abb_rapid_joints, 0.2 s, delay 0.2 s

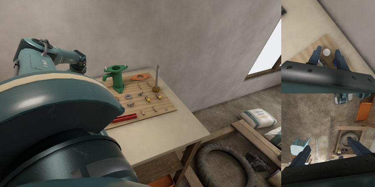R joints -4 119 20 109 122 -93 26, 357 -382 371, 0 0 -100, 0 100 0, 110. L joints 79 93 -119 47 -93 52 80, 151 861 74, -22 45 -87, 90 43 0, 41. Torso joints 421. Base. Head 54 40. Camera 79 69 558, 45 62 -64, 81 -58 0
T_ROB_R: MoveAbsJ [-4.2,119.0,19.7,108.5,122.2,-93.5,25.7], vmax, fine, tool0;
T_ROB_R: g_MoveTo 110.0;
T_ROB_L: MoveAbsJ [78.7,92.6,-119.4,46.7,-92.9,52.1,80.3], vmax, fine, tool0;
T_ROB_L: g_MoveTo 41.4;
Set_torso [420.5];
Set_base [0.0,0.0,0.0];
Set_head [54.4,40.1];

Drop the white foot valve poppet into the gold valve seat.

T_ROB_L: MoveAbsJ [72.9,88.2,-124.8,42.7,-83.1,45.5,80.1], vmax, fine, tool0;
Set_base [-0.2,0.1,0.0];
Set_head [54.3,40.1];
